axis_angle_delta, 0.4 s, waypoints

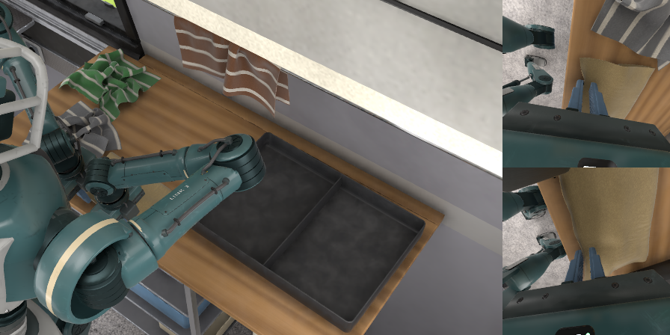R 283 -23 23, 20 0 -98, 98 -2 20, 13. L 284 107 21, 20 0 -98, 98 -1 20, 13. Base. Camera -255 -763 1290, 51 38 -78, 60 -80 0

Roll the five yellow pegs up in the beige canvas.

right position: -1.0 0.0 0.8; rotation: 0.00 1.00 0.00 5.8
left position: -1.2 0.0 0.8; rotation: -0.01 1.00 0.00 6.0
